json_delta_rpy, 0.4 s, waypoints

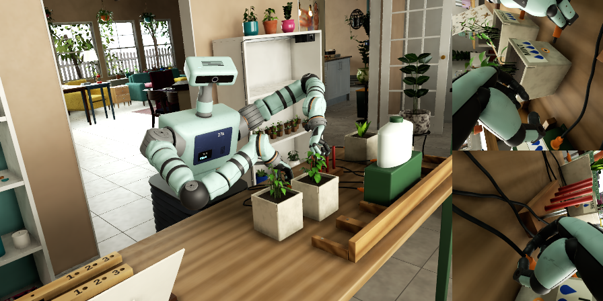R 455 105 46, 34 -4 -94, -7 100 -7, 0, tips 15 30 91, 16 45 92, 6 38 54. L 538 218 143, 51 18 -84, -17 98 11, 11, tips 14 -23 91, 15 -56 92, 5 -37 62. Base. Camera 1262 -781 564, -76 58 -29, 63 77 -9

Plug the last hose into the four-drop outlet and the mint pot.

{"right": {"position": {"x": 1.0, "y": 23.5, "z": -1.2}, "rotation": {"roll": 0.5, "pitch": 0.2, "yaw": 0.5}, "grip": 0.01, "thumb": {"thumb_x": 1.0, "thumb_y": 5.2, "thumb_z": -2.3}, "index": {"index_x": 0.7, "index_y": -4.2, "index_z": -2.3}, "middle": {"middle_x": -0.1, "middle_y": -0.2, "middle_z": -0.7}}, "left": {"position": {"x": 1.0, "y": 23.1, "z": -0.2}, "rotation": {"roll": 0.6, "pitch": 0.3, "yaw": 0.5}, "thumb": {"thumb_x": 0.2, "thumb_y": 0.7, "thumb_z": 0.1}, "index": {"index_x": 0.8, "index_y": -0.2, "index_z": 0.2}, "middle": {"middle_x": 0.0, "middle_y": -0.5, "middle_z": -0.5}}, "base": {"forward": -1.3, "left": -26.2, "turn_left": -0.6}}
